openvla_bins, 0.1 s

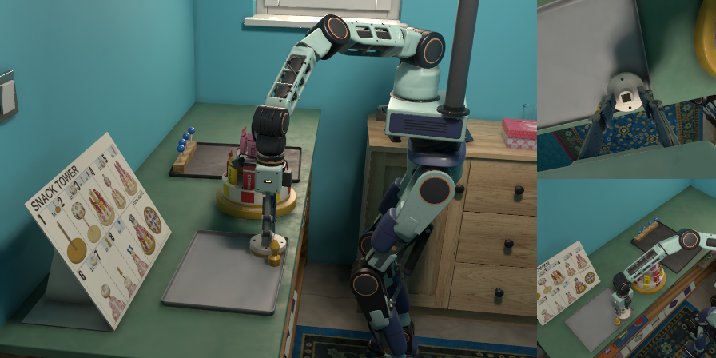R 1 129 1522, -2 93 38, 13 -37 92, 50. Base. Camera 1518, 2 -92 -39

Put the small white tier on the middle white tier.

128 128 128 128 128 128 34 128 128 128
